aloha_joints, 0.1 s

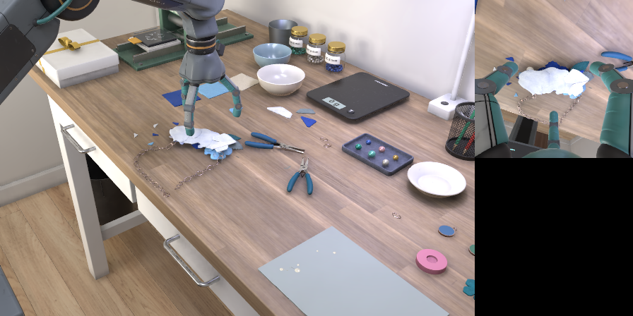R joints -15 52 64 -21 76 82, 669 159 63, 0 0 -100, 3 -100 0, 124, tips 0 -70 146, 61 35 146, -61 35 146. Torso joints 540. Camera 142 -667 621, 49 66 -57, 80 -60 0
[-0.256, 0.906, 1.112, -0.375, 1.327, 1.425, 0.87, 0.000, -0.070, 0.146, 0.061, 0.035, 0.146, -0.061, 0.035, 0.146, 0.540]

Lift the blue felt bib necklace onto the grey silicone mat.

[-0.256, 0.915, 1.115, -0.369, 1.312, 1.430, 0.87, 0.000, -0.070, 0.146, 0.061, 0.035, 0.146, -0.061, 0.035, 0.146, 0.540]
